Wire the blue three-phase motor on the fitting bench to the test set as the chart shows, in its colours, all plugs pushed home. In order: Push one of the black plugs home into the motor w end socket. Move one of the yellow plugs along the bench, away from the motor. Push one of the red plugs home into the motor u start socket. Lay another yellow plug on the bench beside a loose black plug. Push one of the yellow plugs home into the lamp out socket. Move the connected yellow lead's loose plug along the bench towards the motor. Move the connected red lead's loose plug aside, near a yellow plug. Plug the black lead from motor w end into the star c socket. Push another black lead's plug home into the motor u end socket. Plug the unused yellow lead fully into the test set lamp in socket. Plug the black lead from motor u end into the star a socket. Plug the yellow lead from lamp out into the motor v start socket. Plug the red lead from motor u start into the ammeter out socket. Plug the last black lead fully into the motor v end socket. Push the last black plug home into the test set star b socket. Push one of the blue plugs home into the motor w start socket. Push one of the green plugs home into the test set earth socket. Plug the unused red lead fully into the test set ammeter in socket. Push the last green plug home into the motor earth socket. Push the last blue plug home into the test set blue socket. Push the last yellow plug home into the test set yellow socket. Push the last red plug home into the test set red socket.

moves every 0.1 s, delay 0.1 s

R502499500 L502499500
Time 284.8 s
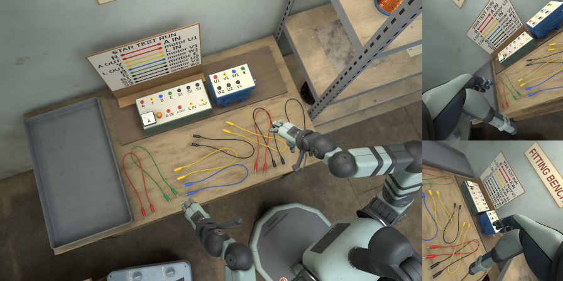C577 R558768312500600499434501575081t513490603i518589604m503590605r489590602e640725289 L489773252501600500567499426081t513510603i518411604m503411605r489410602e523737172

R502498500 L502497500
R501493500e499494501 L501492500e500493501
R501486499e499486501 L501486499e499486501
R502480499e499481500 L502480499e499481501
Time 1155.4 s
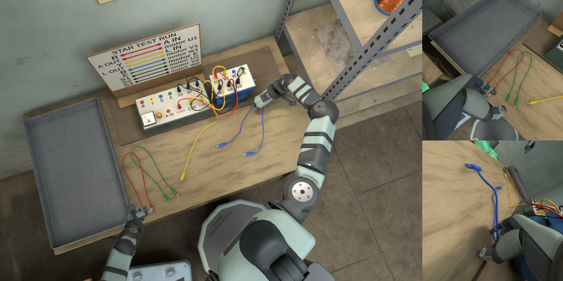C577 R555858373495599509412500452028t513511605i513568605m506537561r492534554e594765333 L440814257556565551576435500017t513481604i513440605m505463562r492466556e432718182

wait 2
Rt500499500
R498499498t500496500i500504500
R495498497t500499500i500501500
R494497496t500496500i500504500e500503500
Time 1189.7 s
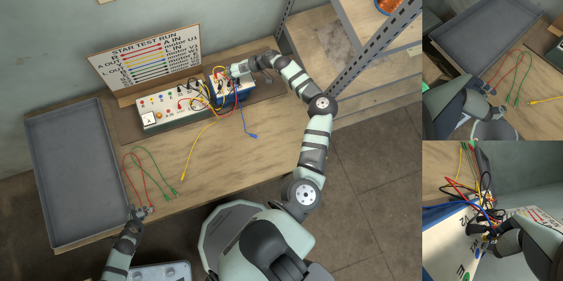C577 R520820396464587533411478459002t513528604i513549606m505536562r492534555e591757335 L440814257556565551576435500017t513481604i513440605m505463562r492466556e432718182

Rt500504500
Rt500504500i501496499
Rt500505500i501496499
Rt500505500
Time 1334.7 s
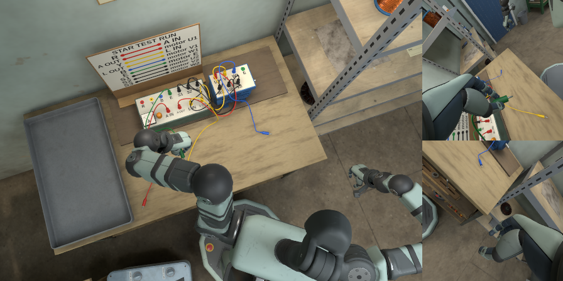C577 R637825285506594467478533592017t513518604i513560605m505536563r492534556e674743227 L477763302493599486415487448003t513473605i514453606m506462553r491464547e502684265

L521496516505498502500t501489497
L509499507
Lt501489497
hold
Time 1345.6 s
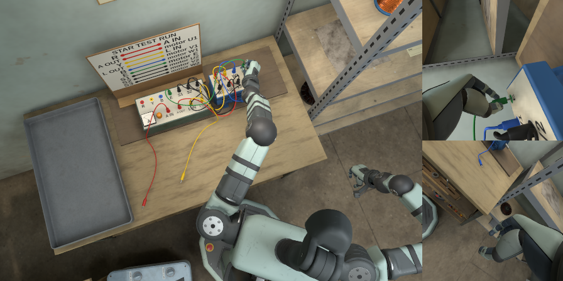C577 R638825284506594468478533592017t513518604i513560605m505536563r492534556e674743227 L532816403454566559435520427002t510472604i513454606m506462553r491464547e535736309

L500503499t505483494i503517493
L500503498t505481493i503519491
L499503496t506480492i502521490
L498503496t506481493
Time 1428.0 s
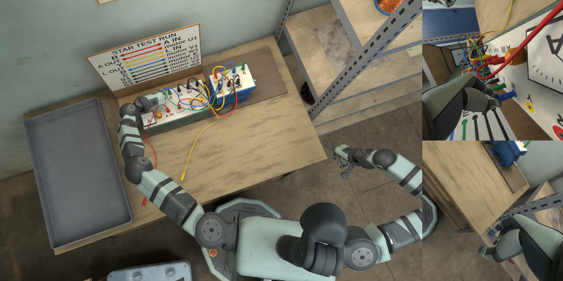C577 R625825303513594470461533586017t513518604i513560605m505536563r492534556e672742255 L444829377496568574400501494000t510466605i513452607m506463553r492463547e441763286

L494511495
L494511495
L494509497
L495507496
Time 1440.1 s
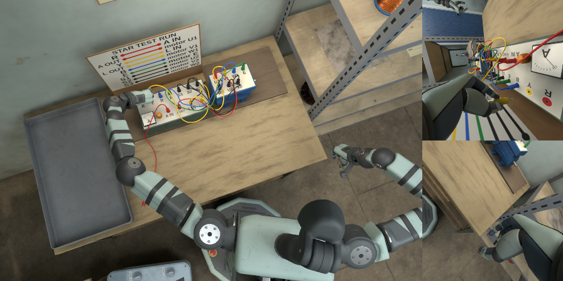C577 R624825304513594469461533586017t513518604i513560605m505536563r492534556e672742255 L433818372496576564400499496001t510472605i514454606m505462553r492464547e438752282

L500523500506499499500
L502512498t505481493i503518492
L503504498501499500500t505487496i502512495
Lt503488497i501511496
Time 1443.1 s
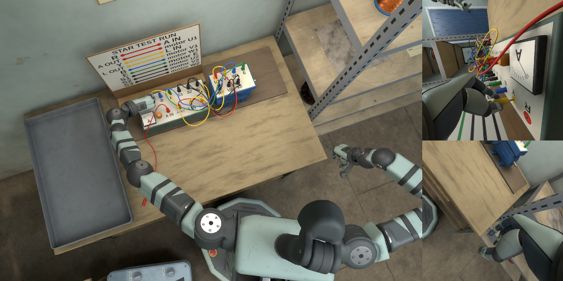C577 R624825304513594469461533586017t513518604i513560605m505536563r492534556e672742255 L435830373506570571401515494002t510472605i513454606m505462553r492464547e441772283

hold
hold
hold
Lt504486496i502514495
Lt505484495i503516494
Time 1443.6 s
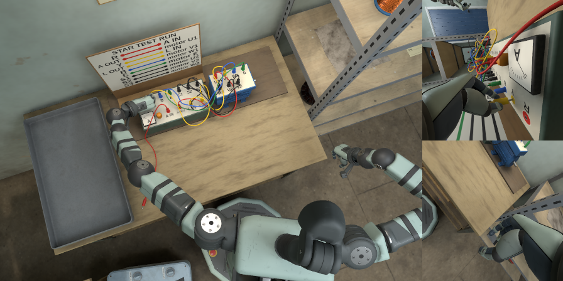C577 R624825304513594469461533586017t513518604i513560605m505536563r492534556e672742255 L435831373506570571401514494002t509472605i513454606m505462553r492464547e442773284

Lt505482494i503518493
Lt505479493i503520492
Lt505478492i502522490
Lt505477491i502523489
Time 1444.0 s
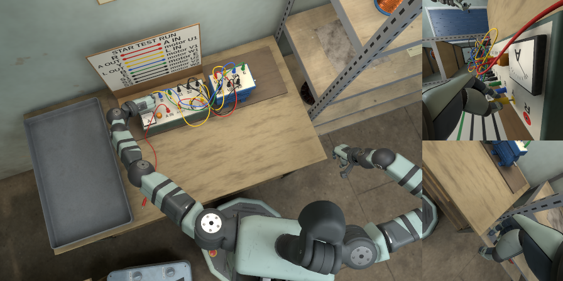C577 R625825304513594469461533586017t513518604i513560605m505536563r492534556e672742255 L435831373506570571401515494001t509472605i516454606m505462553r492464547e442773284

L500499499501500498500i503523489
L498499498504500494500t506476491
L497500496505499492500t505480493i503519492
L497501496503499494500
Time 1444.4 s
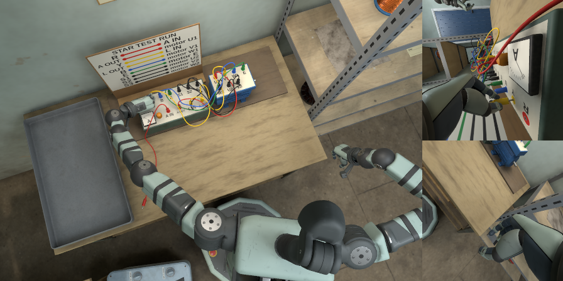C577 R624825304513594469461533586017t513518604i513560605m505536563r492534556e672742255 L434830373510567573402521495001t509472605i514455606m505462553r492464547e443776284

L499501498501500498500t506478492i504521491
L501500499t506477491i503523489
hold
Lt507476491
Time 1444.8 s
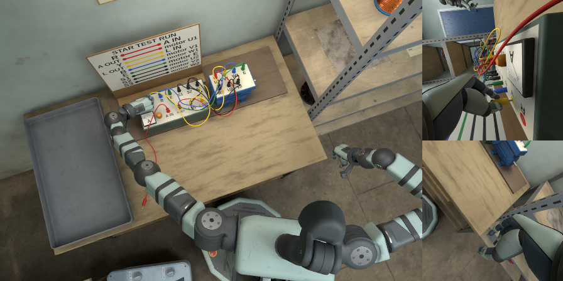C577 R625825304513594469461533586017t513518604i513560605m505536563r492534556e672742255 L434831372512566574403524495001t508472605i514455606m505462553r492464547e445780285

hold
hold
L500500499
L499501500
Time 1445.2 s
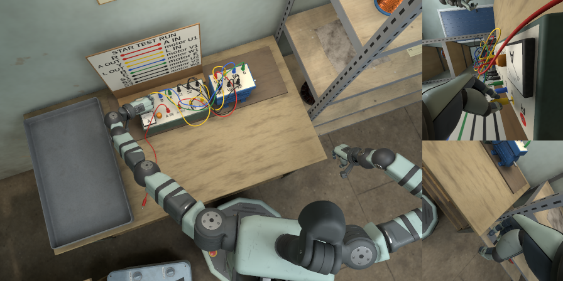C577 R624825304513594469461533586017t513518604i513560605m505536563r492534556e672742255 L434831372512566574403524495000t509471605i515454606m505462553r492464547e445779285

hold
L500502500
L501502499
L502502498
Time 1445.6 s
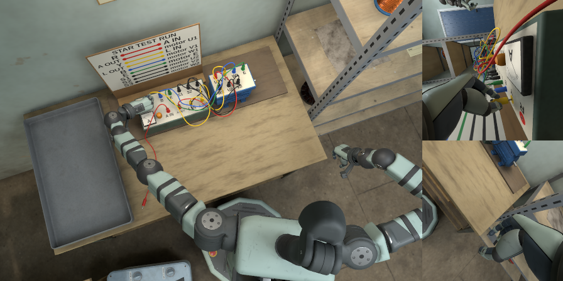C577 R625825304513594469461533586017t513518604i513560605m505536563r492534556e672742255 L434831373513565575403524495000t509471605i515454606m505462553r492464547e447781286

L500502496
L498502496
L497502497
L498502499
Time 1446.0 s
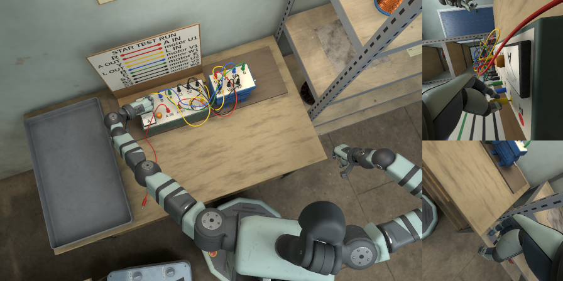C577 R625825304513594469461533586017t513518604i513560605m505536563r492534556e672742255 L434831372513565575403524495000t508470605i515454606m505462553r492464547e445780285

L498502501
L499503502
L500502502
L501501500e499499499
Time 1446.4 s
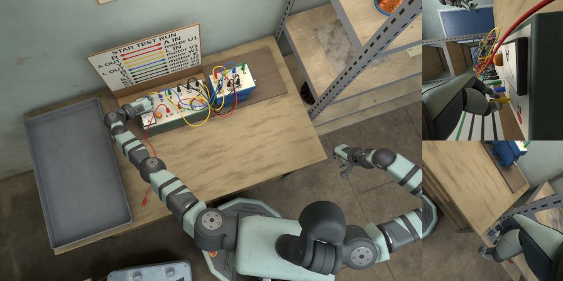C577 R625825304513594469461533586017t513518604i513560605m505536563r492534556e672742255 L433832373513565575403524495000t509470605i514453606m505462553r492464547e449782288

L502500499e493497494
L501500498e492497494
L501500498e496498496
hold
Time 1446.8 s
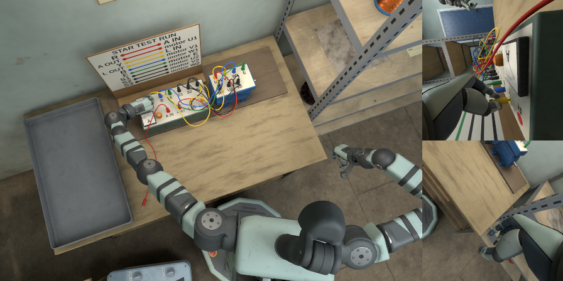C577 R624825304513594469461533586017t513518604i513560605m505536563r492534556e672742255 L434832372512566574403524495000t509470605i514454606m505462553r492464547e447781286

hold
hold
hold
L500499499t504482494i502518492
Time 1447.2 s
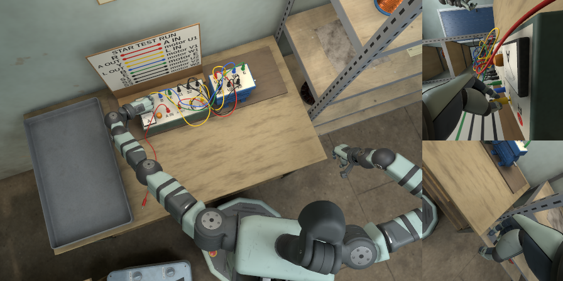C577 R625825304513594469461533586017t513518604i513560605m505536563r492534556e672742255 L434832372512566574403524495000t509471605i515454606m505462553r492464547e446781286

L500498500500501501500t501494498i500506498
L501495502499505506500t500501500i500499500
L502490504499509511500e513489519
L503490503500508509500e509488514
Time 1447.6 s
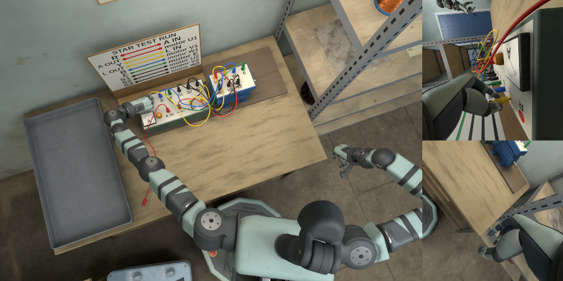C577 R624825304513594469461533586017t513518604i513560605m505536563r492534556e672742255 L434831373512567573402518500003t509473605i514452607m505462553r492464547e449781288

L503493500500504504500t499500500i499500500e504493506
Lt500502499i500498499e503498502
Lt501505499i499493499m500501503r500501502
Lt503506500i499492499m500501505r500501504
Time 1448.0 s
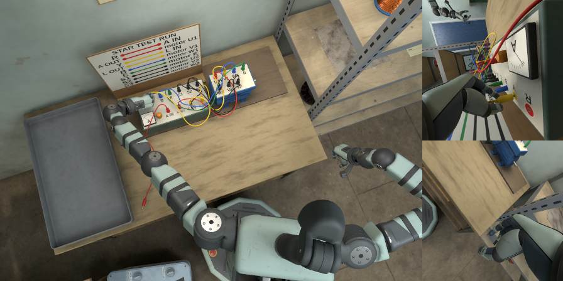C577 R624825304513594469461533586017t513518604i513560605m505536563r492534556e672742255 L434829374512568572401512505005t509474605i514451606m505462553r492464547e451777292

Lt503503500i499495499m500501503r500501504
Lt502500500m500500505r500501505
Lt501498500i499500500m500500504r500501504
Lt501499500m500500504r500501504
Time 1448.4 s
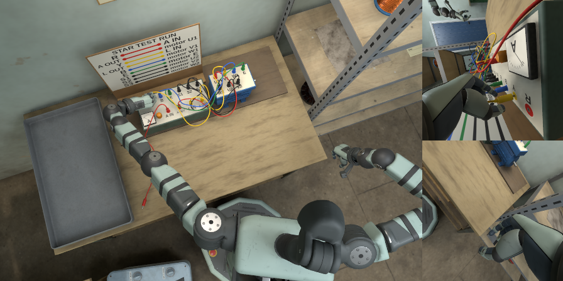C577 R624825304513594469461533586017t513518604i513560605m505536563r492534556e672742255 L434829374512568572401513505011t512478605i513445605m505464558r492466552e451777292

hold
Lm500500502
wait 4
L500497497e494496494
L500496496e488493489
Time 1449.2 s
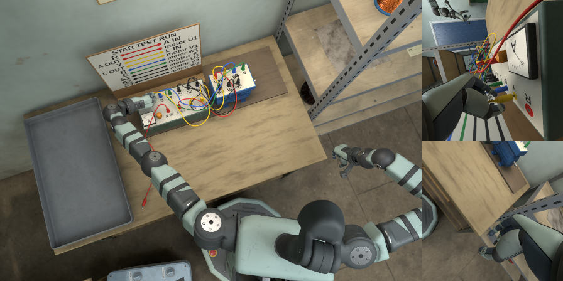C577 R624825304513594469461533586017t513518604i513560605m505536563r492534556e672742255 L434829374512568572401513505010t512477605i513444606m505464562r492466555e451777292

L501496495e489494490
L501496495e493496493
L501497496e497499497
Le500501499
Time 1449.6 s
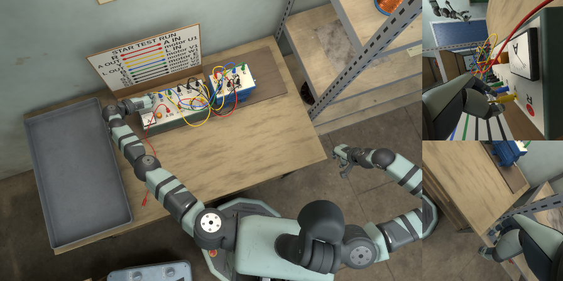C577 R624825304513594469461533586017t513518604i513560605m505536563r492534556e672742255 L434828373512568572401513505010t512477605i513444606m505464562r492466555e446774288

hold
hold
hold
L502498502t500499500i500501500
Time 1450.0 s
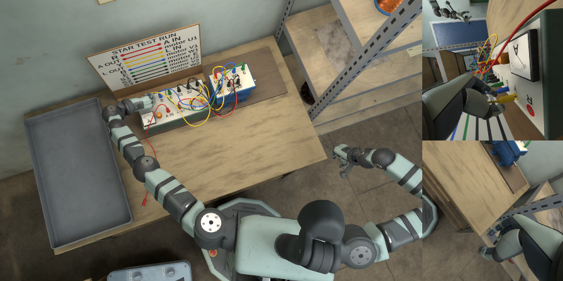C577 R624825304513594469461533586017t513518604i513560605m505536563r492534556e672742255 L434828373512568572401513505010t512477605i513444606m505464562r492466555e445775287

L503499504t500498500i500502500
Lt500495500i500506500
Lt500495500
L501498498t500495500i501506500
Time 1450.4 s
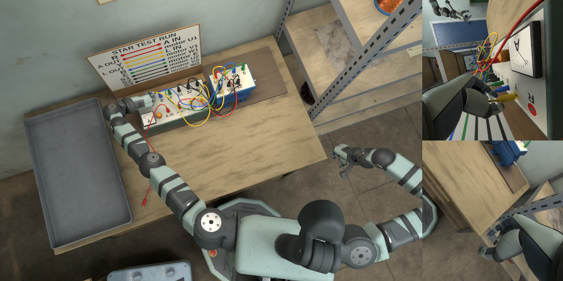C577 R624825304513594469461533586017t513518604i513560605m505536563r492534556e672742255 L434828374513568572401513505006t512474605i513448606m505464562r492466555e450777291

Lt500495500i501506500
Lt500495500i501506500
Li501506499
Lt500498499i500504499
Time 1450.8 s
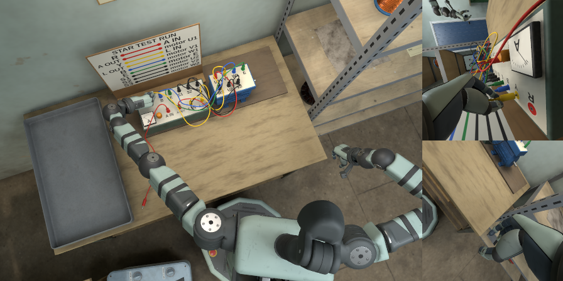C577 R624825304513594469461533586017t513518604i513560605m505536563r492534556e672742255 L434828374512568572401513505000t512470605i514453606m505464562r492466555e450777291

Lt501494498i501507498
Lt502488496i502511496m500500497r500500498
Lt502487496i502512495
Li502512495r500500497
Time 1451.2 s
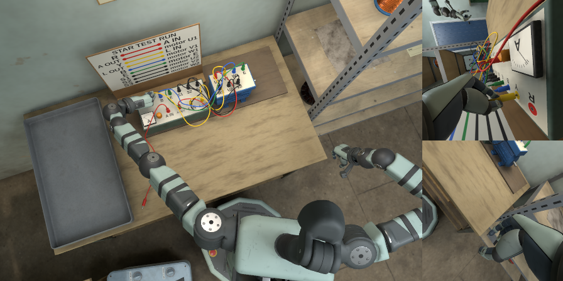C577 R624825304513594469461533586017t513518604i513560605m505536563r492534556e672742255 L434828374512568572401513505000t512468604i514457605m505464560r492466554e450777291

Lt502488496m500500497
Lr500500498
Lm500500497r500500498
Li502510496m500500497r500500498
Lt503488496i502511496r500500498
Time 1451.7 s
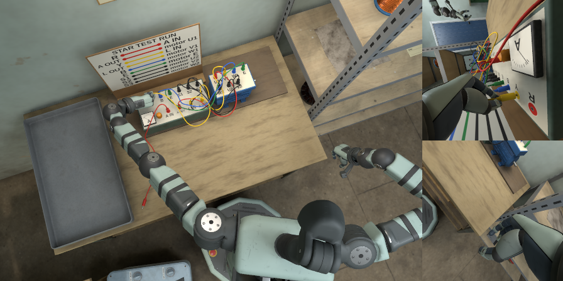C577 R624825304513594469461533586017t513518604i513560605m505536563r492534556e672742255 L434828374513568572401513505000t511466604i514458605m505463556r492466551e450777291

Lt503489496m500500498
Lt502493497i500505497m500500501r500500501
Lt502502500i499496500m500500505r500500504
Lt501508500i498489500m500499506r500501505
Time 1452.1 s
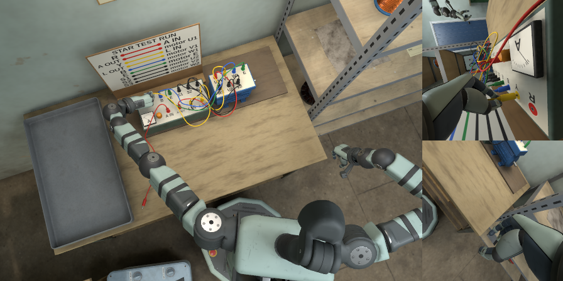C577 R624825304513594469461533586017t513518604i513560605m505536563r492534556e672742255 L434828374512568572401513505000t511466604i514458605m505464555r492466550e450777291

Lt501509501i498488501m500500505r500500505
Lt502509500i499490500m500500504
Lt501504500i500496500m500500502
Lt500501500i500499500
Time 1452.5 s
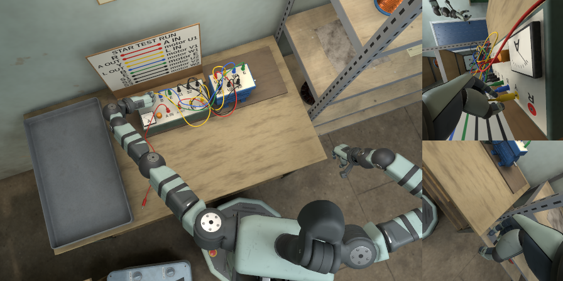C577 R624825304513594469461533586017t513518604i513560605m505536563r492534556e672742255 L434828374512568572401513505008t513476604i513446605m505463562r492466556e450777291

hold
L501499497
L501498496t500498500i500501500
Lt500495500i500505500
Lt500495500
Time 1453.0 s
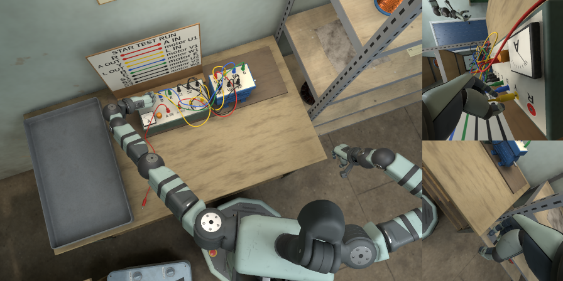C577 R624825304513594469461533586017t513518604i513560605m505536563r492534556e672742255 L434828374512568572401513505009t513476604i513446605m505463562r492466556e448776290

L501499498t500495500i501505500
Lt500496500i501505500
Lt500496500i501505500
Lt500501500i500506500
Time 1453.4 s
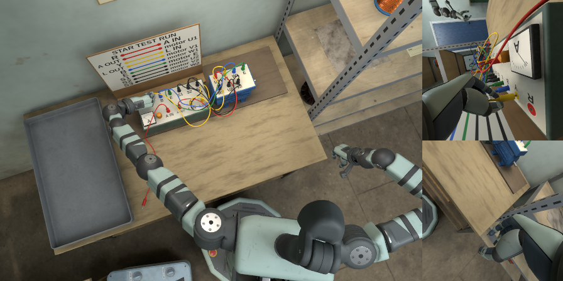C577 R624825304513594469461533586017t513518604i513560605m505536563r492534556e672742255 L434828374512568572401513505001t512470605i514452606m505463562r492466556e448776290

Lt501496498i501504498r500500499
Lt502490496i502509496m500500498r500500498
Lt502484494i502512494m500500497r500500497
Li502513494
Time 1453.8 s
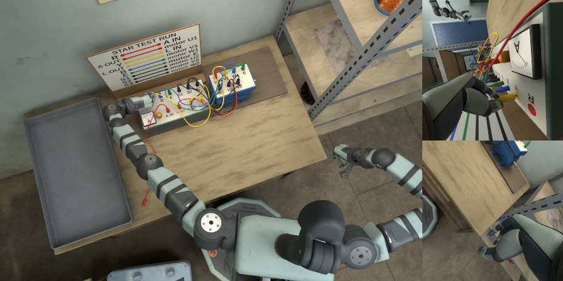C577 R624825304513594469461533586017t513518604i513560605m505536563r492534556e672742255 L434828374512568572401513505000t512470604i514455605m505463562r492466555e448776290

Lm500500497r500500498
Lt502487496i502512495r500500498
Lm500500497r500500498
Lr500500498
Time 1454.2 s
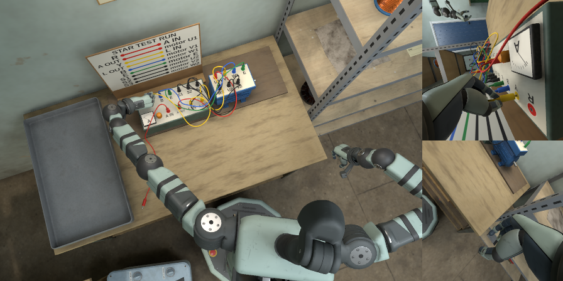C577 R624825304513594469461533586017t513518604i513560605m505536563r492534556e672742255 L434828374512568572401513505000t512468604i514455605m506463558r492466552e448776290

hold
Lm500500498r500500498
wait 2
Lm500500498r500499498
L501499497
hold
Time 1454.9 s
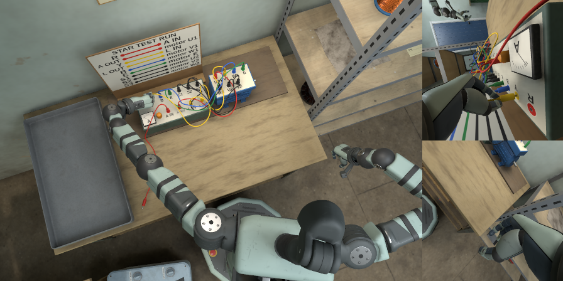C577 R624825304513594469461533586017t513518604i513560605m505536563r492534556e672742255 L434828374512568572401513505000t511468604i514455605m506463554r492466549e448776290

hold
L502499498m500499499r500499499
hold
L501499499
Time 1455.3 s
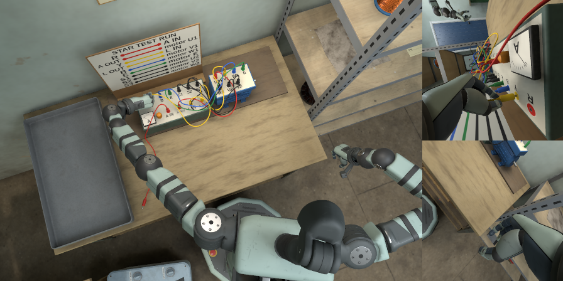C577 R624825304513594469461533586017t513518604i513560605m505536563r492534556e672742255 L434828374512568572401513505000t511468604i514455605m506463553r492465547e447776289

L500500500e518507513
L500501499e518507512
L502502498e507502505
L501502498e501499499
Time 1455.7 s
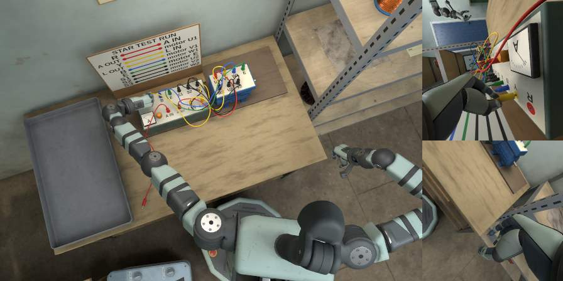C577 R624825304513594469461533586017t513518604i513560605m505536563r492534556e672742255 L434828374513568572401513505000t511467604i514455605m506462552r492464547e452778293

hold
L500502498
hold
hold
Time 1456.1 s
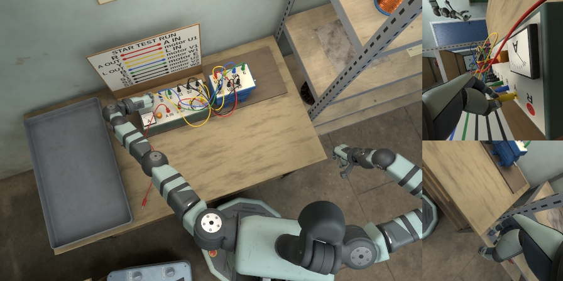C577 R624825304513594469461533586017t513518604i513560605m505536563r492534556e672743255 L434828374512568572401513505000t511467604i514455605m506462552r492464547e451777293

hold
L501501499e498498496
Le497498496
hold
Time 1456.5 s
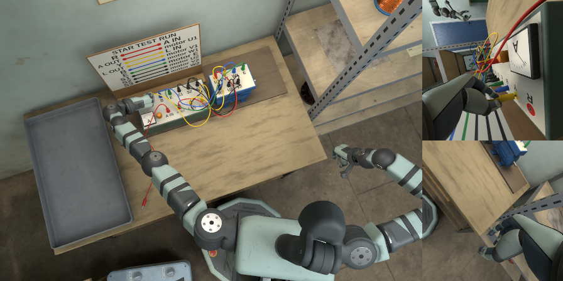C577 R625825304513594469461533586017t513518604i513560605m505536563r492534556e672743255 L434828374512568572401513505000t511467604i514455605m506462552r492464547e451777292

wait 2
Lt503490496i502511495m500501501r500500501
Lt503497498i501503498m500500502r500501504
Lt502506500i499493500m500502506r500501506
L501501498t502509501i499490501m500501508r500501506
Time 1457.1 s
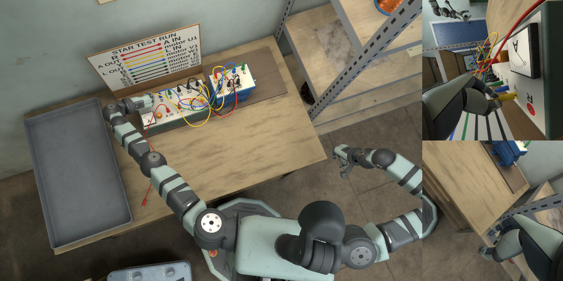C577 R625825304513594469461533586017t513518604i513560605m505536563r492534556e672743255 L434828374512568572401513505000t511468603i514455605m506462553r492465548e450777292

Lt502510502i499490501r500501505
Lt501507501m499500504
Lt500502500i499498500
Lm500500501
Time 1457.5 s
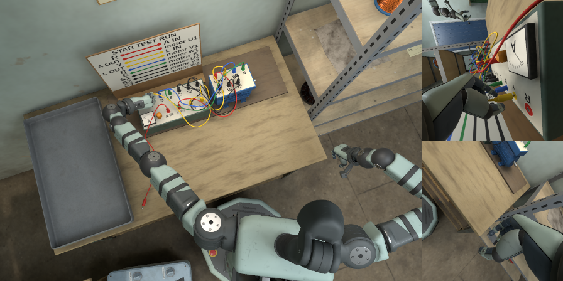C577 R624825304513594469461533586017t513518604i513560605m505536563r492534556e672743254 L434829374512568572401513505011t513477605i513444605m505464561r492466555e450777292

Li500501500
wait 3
L501498497
L500498496e494496493
L500499495e491496491
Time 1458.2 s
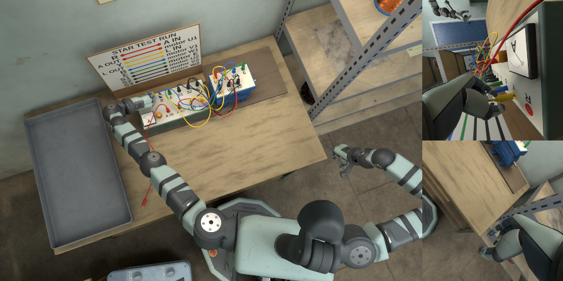C577 R624825304513594469461533586017t513518604i513560605m505536563r492534556e672743254 L434829374513568572401513505011t513477604i513445605m506464562r492466555e450777292

L500499494e493496492
Le497498495
hold
hold
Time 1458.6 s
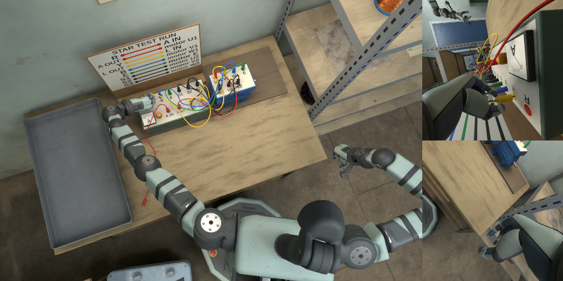C577 R624825304513594469461533586017t513518604i513560605m505536563r492534556e672742255 L433829373512568572401513505011t513477604i513445605m506464562r492466555e446775288

hold
hold
L503496501t500499500
L504494503i500502500
L504496502t500496500i500505500
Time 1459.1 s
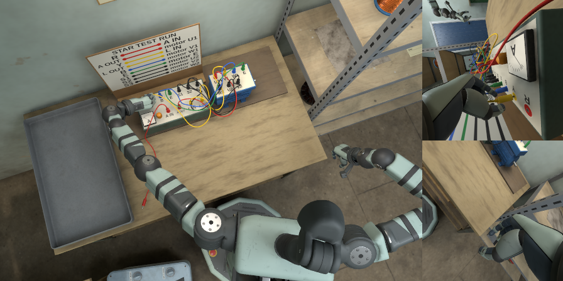C577 R624825304513594469461533586017t513518604i513560605m505536563r492534556e672743255 L434829373512568572401513505010t513477604i513445605m506464562r492466555e447775289

L503498500t500496500
Lt500496500i501505500
Lt500496500i501505500
Lt500496500i501505500
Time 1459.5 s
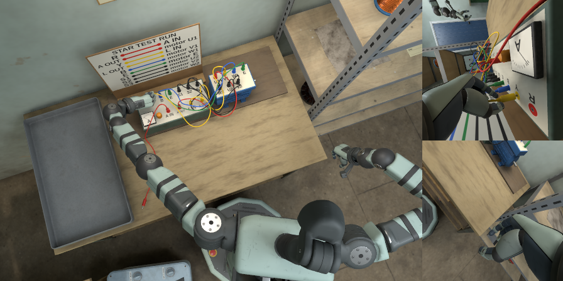C577 R624825304513594469461533586017t513518604i513560605m505536563r492534556e672743255 L434828374512568572401513505004t513473604i513449606m506464562r492466555e447775290

Lt500496500i500505500
Lt500501500i500505500
Lt500501500i500506499
Lt501494499i501506498
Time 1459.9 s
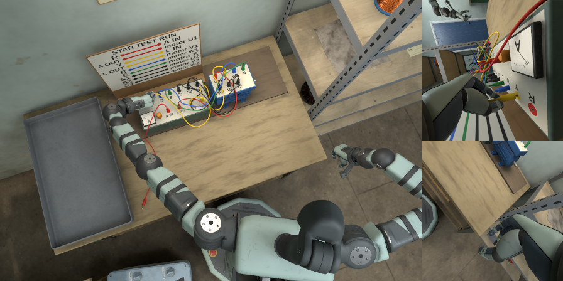C577 R624825304513594469461533586017t513518604i513560605m505536563r492534556e672743255 L434828374512568572401513505000t512471605i513454606m506464562r492466555e447775290

Lt501490498i501508497m500500498r500500498
Lm500500497
Lr500500497
Lm500500497
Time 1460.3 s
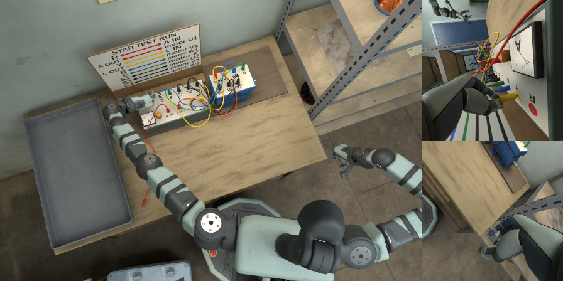C577 R624825304513594469461533586017t513518604i513560605m505536563r492534556e672743255 L434828374512568572401513505000t512470605i514457605m506463561r492466554e447775290

Lm500500497r500500498
hold
Lm500500497r500500498
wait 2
L500500499r500499499e509505506
